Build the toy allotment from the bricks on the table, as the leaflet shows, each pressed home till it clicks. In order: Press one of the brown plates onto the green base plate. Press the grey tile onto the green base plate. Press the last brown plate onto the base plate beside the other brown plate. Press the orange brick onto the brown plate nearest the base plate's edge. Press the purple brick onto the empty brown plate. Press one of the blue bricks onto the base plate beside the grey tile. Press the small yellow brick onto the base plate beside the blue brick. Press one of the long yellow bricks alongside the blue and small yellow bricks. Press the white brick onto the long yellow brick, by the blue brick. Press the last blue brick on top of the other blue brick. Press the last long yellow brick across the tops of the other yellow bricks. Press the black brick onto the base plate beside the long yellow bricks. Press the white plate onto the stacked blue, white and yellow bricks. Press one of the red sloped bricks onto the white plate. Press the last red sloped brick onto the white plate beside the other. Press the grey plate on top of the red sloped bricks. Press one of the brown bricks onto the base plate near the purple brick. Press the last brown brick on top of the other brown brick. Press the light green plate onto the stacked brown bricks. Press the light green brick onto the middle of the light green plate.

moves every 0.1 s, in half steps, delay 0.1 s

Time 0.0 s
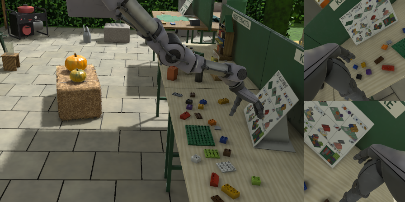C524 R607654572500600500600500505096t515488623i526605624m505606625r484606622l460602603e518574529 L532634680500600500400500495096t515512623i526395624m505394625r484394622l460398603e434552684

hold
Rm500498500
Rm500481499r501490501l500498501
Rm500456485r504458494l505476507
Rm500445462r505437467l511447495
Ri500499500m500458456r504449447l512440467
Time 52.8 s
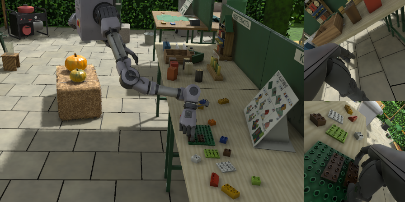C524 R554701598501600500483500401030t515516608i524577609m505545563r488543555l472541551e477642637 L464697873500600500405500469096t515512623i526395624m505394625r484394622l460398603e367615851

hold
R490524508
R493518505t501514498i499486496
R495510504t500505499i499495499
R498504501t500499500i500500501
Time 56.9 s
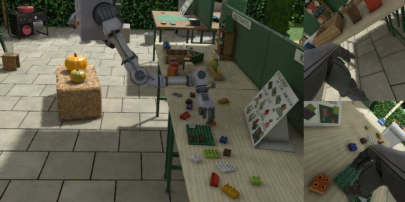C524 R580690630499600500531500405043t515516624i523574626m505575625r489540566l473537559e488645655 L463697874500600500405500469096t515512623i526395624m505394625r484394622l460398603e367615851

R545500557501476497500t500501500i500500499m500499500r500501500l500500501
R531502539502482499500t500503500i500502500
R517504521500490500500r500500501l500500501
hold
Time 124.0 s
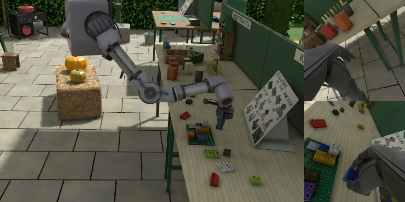C524 R587683604500600499532500595025t515527624i522567625m505567625r488541557l473539552e502639581 L467697798500600500405500470096t515512623i526395624m505394625r484394622l460398603e371615776

R429502579501464502500
R437504572503466501500
R450510556503474501500
R466514538501484502500
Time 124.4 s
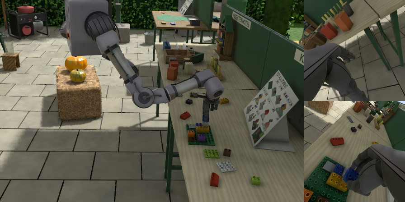C524 R574682618500600499511501599025t515527624i522567625m505567625r488542556l472540551e495646587 L467697798500600500405500470096t515512623i526395624m505394625r484394622l460398603e371615776

R484514518501492502500
R496512506
hold
R500502500
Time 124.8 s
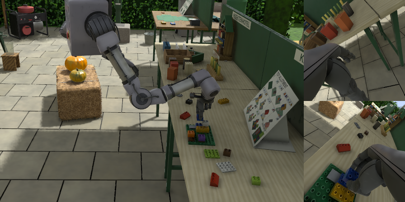C524 R568684625500600500500500600025t515527624i522567625m505567625r488542556l472540551e493648590 L467697798500600500405500470096t515512623i526395624m505394625r484394622l460398603e371615776

hold
hold
R500504500
R498510501
R499518503
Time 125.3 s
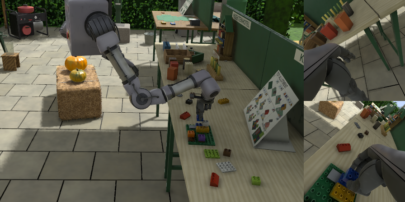C524 R568685625500600500500500600025t515527624i522567625m505567625r488542556l472540551e493648590 L467697798500600500405500470096t515512623i526395624m505394625r484394622l460398603e371615776

R499522503501500502500
R498520501
R500516500
R500512500
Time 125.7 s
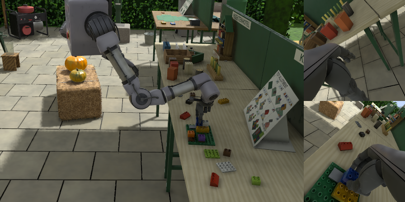C524 R568689626499600501500499600025t515527624i522567625m505567625r488542556l472540551e493648591 L467697798500600500405500470096t515512623i526395624m505394625r484394622l460398603e371615776

R503508501
R502506499
R500506500
hold
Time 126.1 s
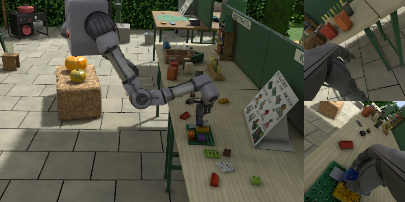C524 R568691626499600501500499600025t515527624i522567625m505567625r488542556l472540551e493648592 L467697798500600500405500470096t515512623i526395624m505394625r484394622l460398603e371615776

hold
R498502501
R497504499
R496508500
R496514500
R493516499
